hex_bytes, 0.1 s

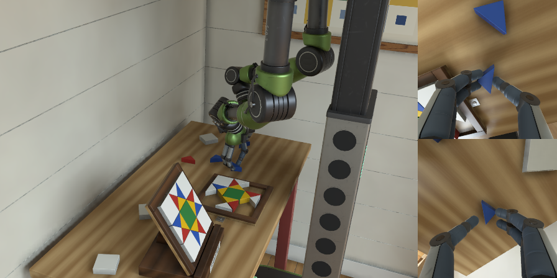R 161 795 1637, 0 100 -1, -49 1 87, 29, tips 0 -24 146, 12 22 147, -12 23 147. L 117 815 1437, 0 100 0, 76 0 65, 16, tips 0 16 145, 12 -16 146, -12 -17 147. Base. Camera 846, 1 45 89, 100 -3 0

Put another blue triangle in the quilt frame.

800800800800800800C438008008008008008008008008007B37E175783F813895FE3800800800800800800800800800800800800
